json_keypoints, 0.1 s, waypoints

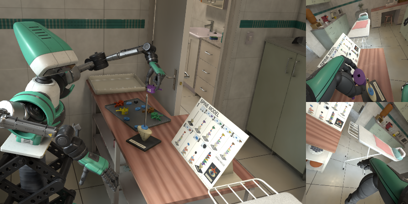R 370 -456 227, 0 0 -100, 100 0 0, 96, tips 15 -12 123, 21 106 124, 4 106 125, -13 107 122, -28 104 102. L 560 209 336, -24 -28 -93, -76 65 0, 31, tips 15 -16 124, 15 -79 126, 6 -45 63, -10 -43 56, -22 -42 51. Base. Camera 495 -1347 958, 5 91 -41, 100 -2 7
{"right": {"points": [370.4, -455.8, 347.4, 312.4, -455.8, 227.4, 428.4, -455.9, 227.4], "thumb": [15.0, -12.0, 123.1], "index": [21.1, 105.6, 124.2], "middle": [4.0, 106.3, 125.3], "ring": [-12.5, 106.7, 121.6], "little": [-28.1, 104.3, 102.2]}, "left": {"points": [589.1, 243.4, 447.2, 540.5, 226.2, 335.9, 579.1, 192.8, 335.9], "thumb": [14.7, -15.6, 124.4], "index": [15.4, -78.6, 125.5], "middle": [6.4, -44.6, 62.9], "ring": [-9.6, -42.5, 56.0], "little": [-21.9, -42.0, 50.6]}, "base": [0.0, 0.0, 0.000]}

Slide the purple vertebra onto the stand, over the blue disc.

{"right": {"points": [370.0, -455.9, 347.4, 312.0, -455.8, 227.4, 428.0, -456.0, 227.4]}, "left": {"points": [584.8, 240.6, 446.8, 541.5, 218.9, 335.5, 569.2, 195.2, 335.4], "thumb": [15.9, -33.9, 121.4], "index": [17.0, -60.5, 122.5], "middle": [6.4, -44.6, 62.8], "ring": [-9.7, -42.7, 55.9], "little": [-21.4, -41.5, 50.8]}, "base": [0.0, -0.1, 0.000]}
